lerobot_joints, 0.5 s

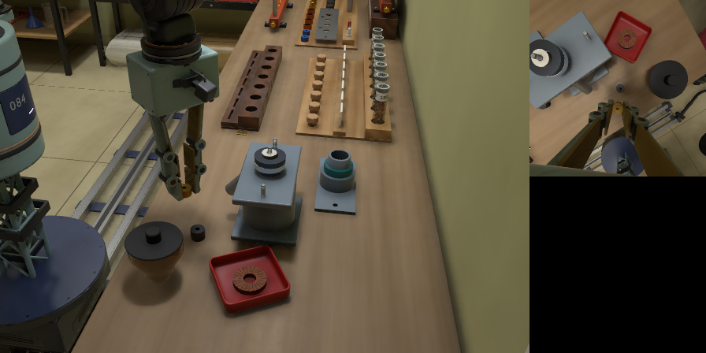R joints 29 42 108 -1 30 -167, 683 -358 101, 0 0 -100, -65 -76 1, 23. Torso joints 164. Camera 940 -1075 637, -13 81 -57, 99 16 1
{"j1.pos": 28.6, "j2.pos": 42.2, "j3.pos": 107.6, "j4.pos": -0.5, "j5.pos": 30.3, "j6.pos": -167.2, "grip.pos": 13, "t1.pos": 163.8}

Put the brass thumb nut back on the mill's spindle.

{"j1.pos": 24.0, "j2.pos": 40.3, "j3.pos": 95.9, "j4.pos": -0.3, "j5.pos": 43.7, "j6.pos": -167.3, "grip.pos": 0, "t1.pos": 163.7}
